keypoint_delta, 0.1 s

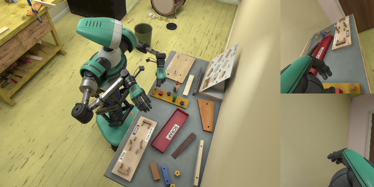R 52 894 586, 65 57 -50, -5 -63 -78, 96, tips 15 -12 123, 21 106 124, 4 106 125, -13 107 122, -28 104 102. L 145 1230 1002, -4 99 -15, -6 15 99, 24, tips 15 -27 124, 24 -66 125, 7 -66 125, -10 -40 66, -21 -39 60. Base. Camera 1375, 0 81 59, 100 0 0

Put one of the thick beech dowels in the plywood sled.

R500500500 L472535479512499530502507520t500500500i500500500m500501500r500500500l501500500
